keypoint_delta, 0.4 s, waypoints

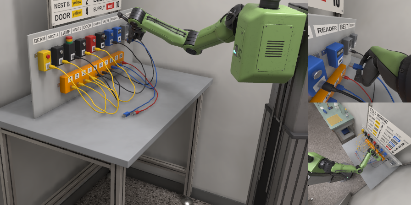R -87 468 1824, -30 91 29, 41 -15 90, 4, tips 19 33 107, 18 59 108, 7 45 63, -10 43 56. Base. Camera 676, 2 40 92, 100 -6 0

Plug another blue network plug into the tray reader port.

R483502517491498492488502484t501516491i503484490m500499501r500499500 B500500500
